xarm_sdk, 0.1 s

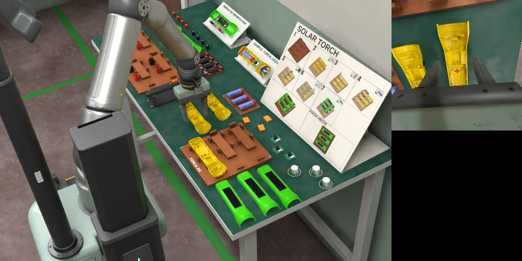R 299 -387 33, -6 0 -100, 3 100 0, 60. Camera -1019 140 1206, 70 -28 -66, -44 -90 -9
arm.set_servo_cartesian([299.1, -387.0, 33.2, -180.0, -3.6, 178.2])
arm.set_gripper_position(465)

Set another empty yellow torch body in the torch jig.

arm.set_servo_cartesian([299.0, -387.0, 23.2, -179.9, -3.5, 178.2])
